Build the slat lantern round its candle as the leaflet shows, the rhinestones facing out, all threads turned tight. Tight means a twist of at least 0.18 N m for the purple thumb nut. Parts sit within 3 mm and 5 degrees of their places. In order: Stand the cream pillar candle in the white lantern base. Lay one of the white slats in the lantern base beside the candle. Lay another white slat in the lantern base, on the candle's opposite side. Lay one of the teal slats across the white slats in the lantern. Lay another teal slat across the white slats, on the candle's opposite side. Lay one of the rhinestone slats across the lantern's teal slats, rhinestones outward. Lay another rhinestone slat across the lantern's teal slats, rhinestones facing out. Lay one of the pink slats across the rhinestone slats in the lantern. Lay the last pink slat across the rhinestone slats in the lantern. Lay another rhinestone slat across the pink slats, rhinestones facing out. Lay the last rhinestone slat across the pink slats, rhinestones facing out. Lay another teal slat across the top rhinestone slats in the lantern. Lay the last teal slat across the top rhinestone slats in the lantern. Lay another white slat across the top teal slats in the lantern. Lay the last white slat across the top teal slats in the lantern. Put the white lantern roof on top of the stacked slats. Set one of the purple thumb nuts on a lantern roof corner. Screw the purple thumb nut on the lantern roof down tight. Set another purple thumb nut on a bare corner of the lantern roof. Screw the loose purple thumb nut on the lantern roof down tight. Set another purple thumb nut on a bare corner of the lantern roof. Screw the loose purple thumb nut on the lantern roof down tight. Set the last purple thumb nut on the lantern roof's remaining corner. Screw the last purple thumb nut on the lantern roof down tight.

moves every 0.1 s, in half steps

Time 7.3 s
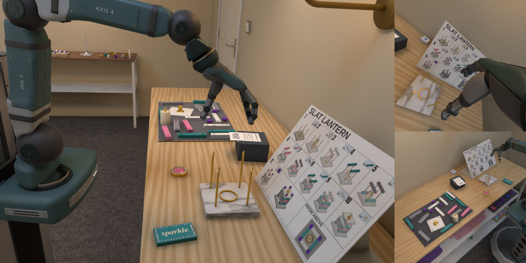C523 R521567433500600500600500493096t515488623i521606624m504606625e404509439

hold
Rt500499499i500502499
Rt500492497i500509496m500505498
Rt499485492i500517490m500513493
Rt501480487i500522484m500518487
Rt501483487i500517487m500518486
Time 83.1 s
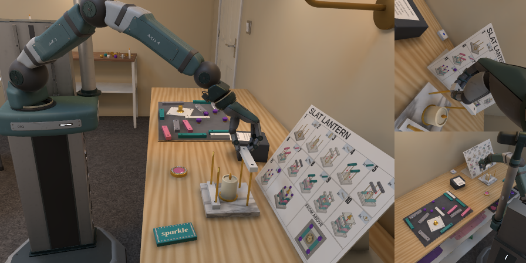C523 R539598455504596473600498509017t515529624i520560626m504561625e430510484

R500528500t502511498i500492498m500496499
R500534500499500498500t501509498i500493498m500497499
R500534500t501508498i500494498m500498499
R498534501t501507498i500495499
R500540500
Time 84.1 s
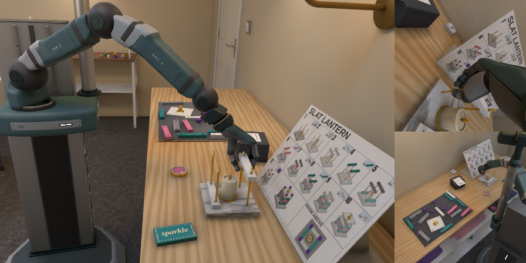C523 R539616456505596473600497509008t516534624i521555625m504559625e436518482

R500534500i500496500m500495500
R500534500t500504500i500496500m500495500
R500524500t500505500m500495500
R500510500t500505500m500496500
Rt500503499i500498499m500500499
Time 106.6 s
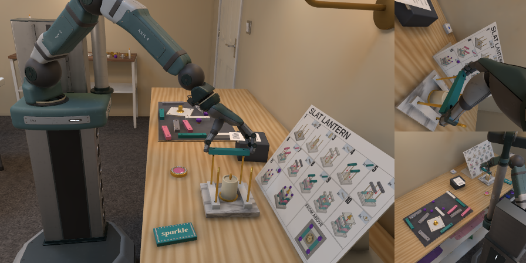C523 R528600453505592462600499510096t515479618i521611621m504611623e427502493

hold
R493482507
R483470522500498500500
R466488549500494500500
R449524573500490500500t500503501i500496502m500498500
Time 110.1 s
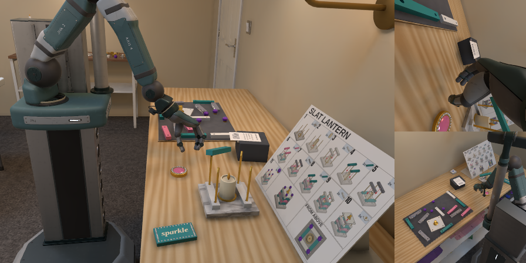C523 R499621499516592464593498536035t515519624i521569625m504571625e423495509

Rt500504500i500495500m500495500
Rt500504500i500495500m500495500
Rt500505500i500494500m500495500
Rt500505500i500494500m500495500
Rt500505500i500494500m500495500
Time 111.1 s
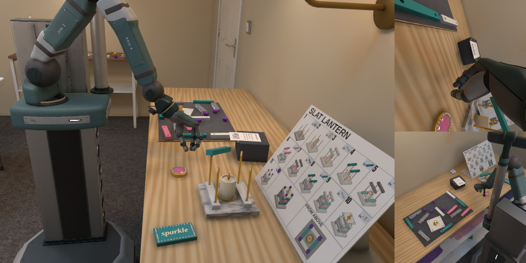C523 R499621499516592464593498536006t515533625i521553626m504555625e423495509

Rt500505500m500495500
R500492500t500496500i500508500m500509500
R502470506500498500500t500483500i500522500m500520500
R506446518500496500500t500471500i500531500m500533500
R514434544500490500500t500464500i500538500m500534501
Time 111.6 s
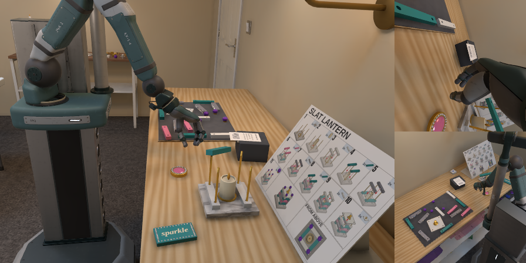C523 R500615500517592464593498537034t515521625i521570626m504572626e418492510

R523430570500484500500t500466498i500540496m500533500
R530428587500480500500t500468492i500534491m500531493
R531430596500480500500t499478491i500521491
R532432597500480500500t498486492i500512493m500514493
R531438591500482500500t500493495m500509495
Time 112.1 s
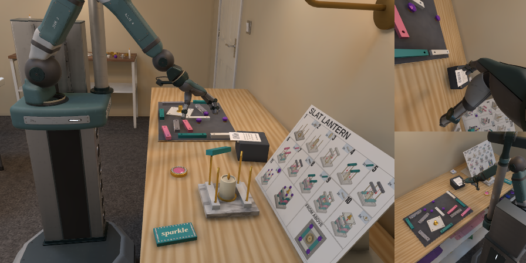C523 R507596522523592467585498553096t514477617i521616618m504614620e409486517

R525448580502486499500
R519456565502488499500m500503499
R511474539
hold
hold
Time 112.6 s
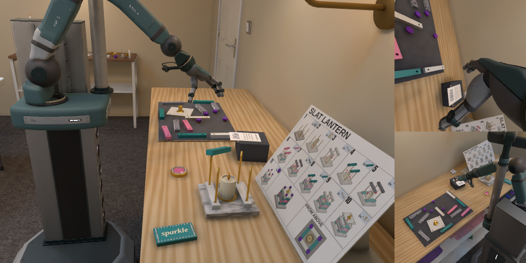C523 R512587536526592469580498560096t515474615i521619616m504620617e407486520

hold
B501500500
B507500499
B519500497
B532500494
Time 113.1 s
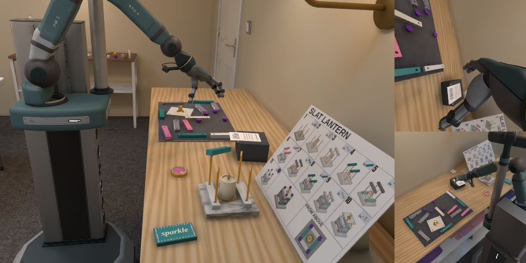C523 R512587533526592469580498560096t515474615i521619616m504620617e408486517

B543500492
B552500491
B559499490
B563499489
B564499491
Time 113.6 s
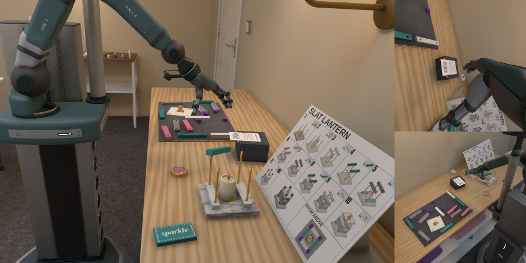C523 R517587498524592468582498556096t515474615i521619616m504620617e412486487

B562500492
B558500491
B552500491
B543500492
B532500494
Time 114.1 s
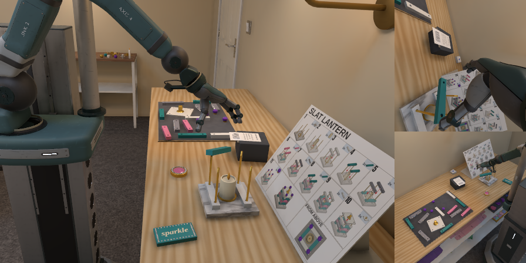C523 R520587464523592468584497554096t515474615i521619616m504620617e415486456

B519500496
B507500498
hold
hold
hold
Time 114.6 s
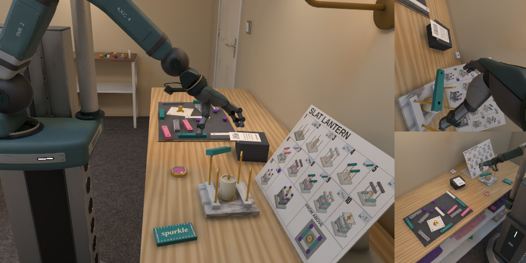C523 R520587459523592467585498553096t515474615i521619616m504620617e415486451

hold
hold
R500496500
R498482501497496500500
R499470506491490501500
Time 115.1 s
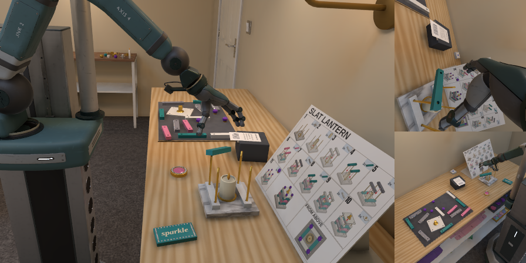C523 R520586459524591467584498554096t515474615i521619616m504620617e414485451

R498486511480474502500
R497512517468460503500
R498532521462452502500
R498540521464454501500
R498542514474466501500
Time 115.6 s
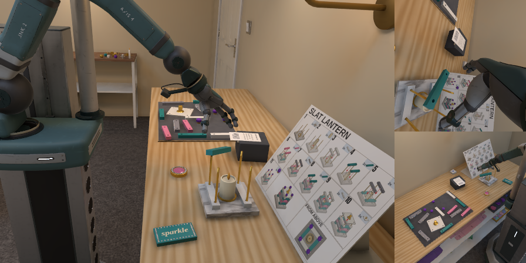C523 R520589463536581453560518578096t515474615i521619616m504620617e417486453

R497538507486480500500
R498522504494492502500
hold
hold
hold
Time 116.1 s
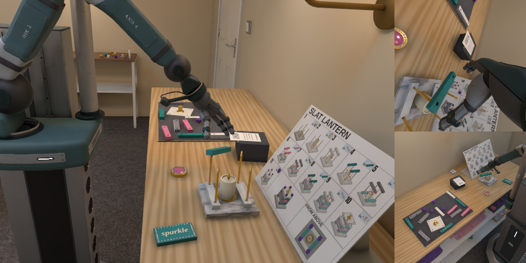C523 R520594464540578451553524581096t515474615i521619616m504620617e419488454

R501514494
R502530489500502500500
R502536486502504499500
R502536486
R500528490
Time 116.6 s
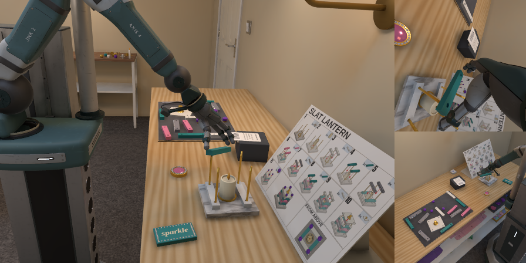C523 R521602461539578450555524580096t515474615i521619616m504620617e424490454

R500522493500500500500
R499512496
hold
R499500498500500500500
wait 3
Rt500504503i500495504m500494504
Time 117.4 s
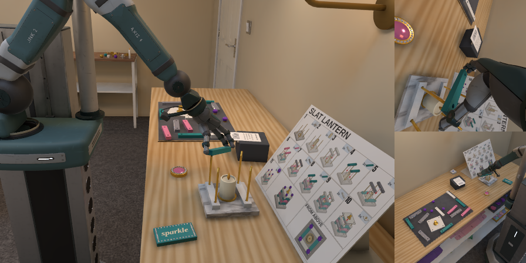C523 R521604460539578450555524580096t515474615i521619616m504620617e425492454

hold
Rt500504503i500494504m500494504
Ri500497501m500494503
Rt500502501m500494503
Rt500499498i500495502m500499500
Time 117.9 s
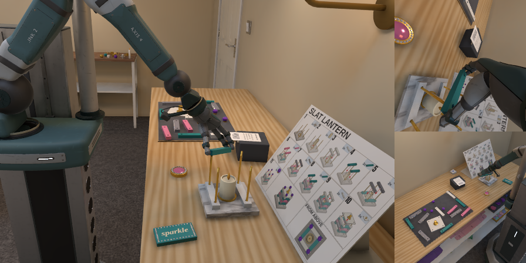C523 R521604460539578450555524580096t515479618i521615619m504613623e425492454

Rt501502500i500493503m500498500
Rt501504501i500492504m500497500
hold
Rt500503501
hold
hold
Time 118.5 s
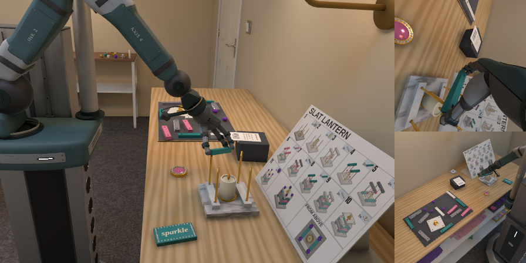C523 R521604460539578450555524580096t515480618i521614620m504612622e425492454

R502498496506508498500m500497501
R504494495513516498500
R505492494516520498500
R507490493518522497500
R509486491520526498500
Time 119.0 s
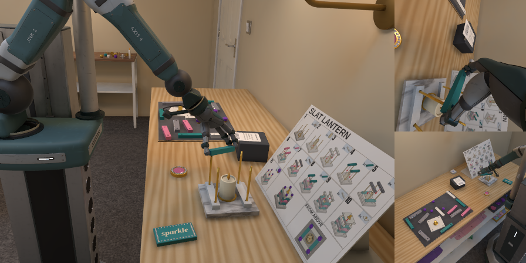C523 R522603459533582454566514574096t515480618i522613620m504612622e425491453

R509482489522528497500
R507480490522528497500
R506480488520524498500
R505478489518520497500
R504476492515518497500
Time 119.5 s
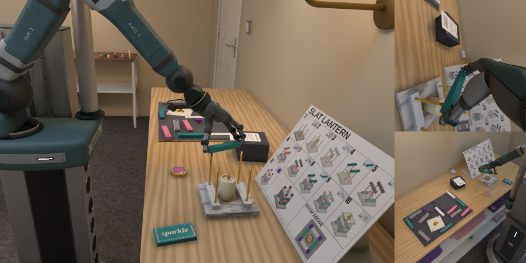C523 R524598457526590464582500557096t516480618i521613621m504612623e423490451

R504474495510512497500
R502472496506508498500
R500482497t500503501i500493502m500497501
R499494498t500503502m500497501
R500500500500500500500t500500501i500499501m500497502
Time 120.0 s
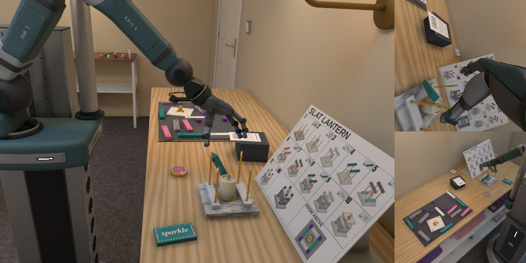C523 R524593456525591467585496552096t515483619i521604624m504608624e421488451

Rt500501502i500497502m500497502
Rt500502502i500491502m500497501
Rt500504503i500498501m500496501
Rt500505502i500495500m500495500
Rt500505502m500495500
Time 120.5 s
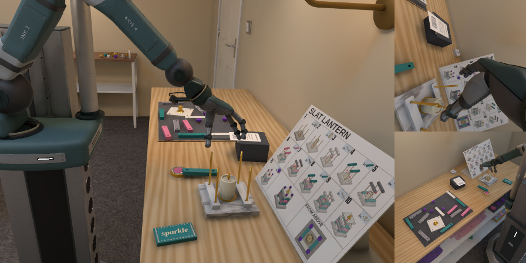C523 R525593456525591467585495552096t515486622i521600626m504603625e421488451

Rt500505502m500495500
Rt500510502i500497500m500495500
Rt500507501i500496500m500495500
Ri500496500m500495500
Ri500496500m500495500
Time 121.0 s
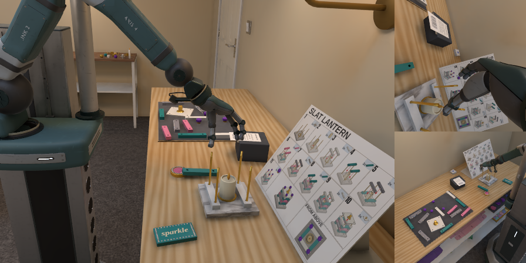C523 R525593456525591467585496552082t515496625i521592626m504595625e421488451

Ri500496500m500495500
Rt499501499i500496500m500495500
Rt500503500i500496500m500495500
Rt500504500i500496500m500495500
Rt500504500i500496500m500495500
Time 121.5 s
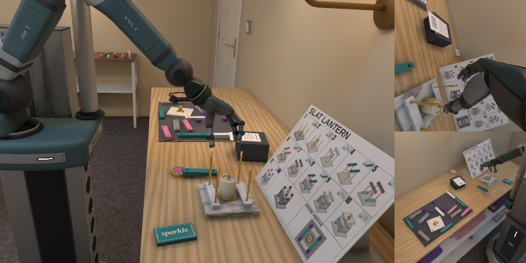C523 R525593456525591467585495552072t515499625i521586626m504587625e421488451

Rt500503500i500496500m500495500
Rt500503500i500496500m500495500
Rt500503500i500496500m500495500
Rt500503500i500495500m500495500
Rt500504500i500495500m500495500
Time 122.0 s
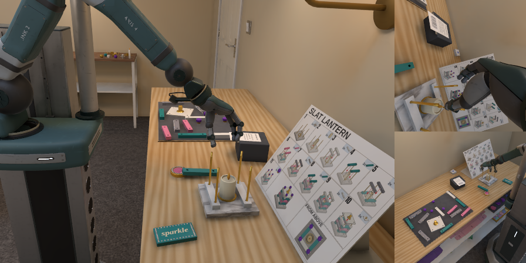C523 R525593456525591467585495552060t515504625i521580626m504580625e421488451

Ri500495500m500495500
Rt500504500i500495500m500495500
Rt500504500i500495500m500495500
Rt500504500i500494500m500495500
Rt500504500i500494500m500495500
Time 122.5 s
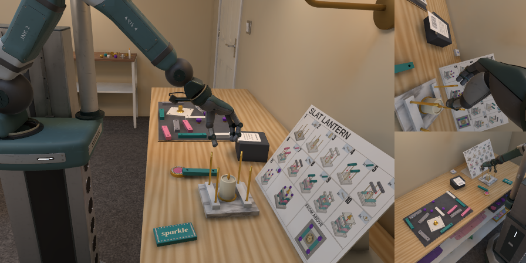C523 R525593456525591467585495552047t515510625i521572626m505572625e421488451

Rt500505500i500494500m500495500
Rt500505500i500494500m500495500
Rt500506500i500494500m500495500
Rt500506500i500494500m500495500
Rt500506500i500494500m500495500
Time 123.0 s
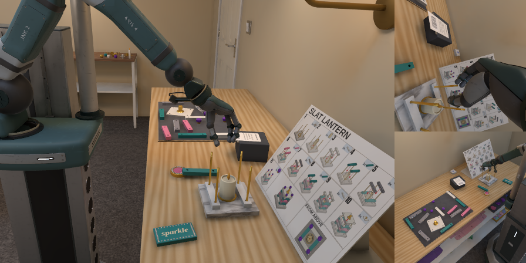C523 R525593456525591467585495552031t516517625i521563626m505564625e421488451

Rt500507500i500494500m500495500
Rt500507500i500494500m500495500
Rt500507500i500493500m500495500
Rt499507500i500493500m500495500
Rt499507500m500495500
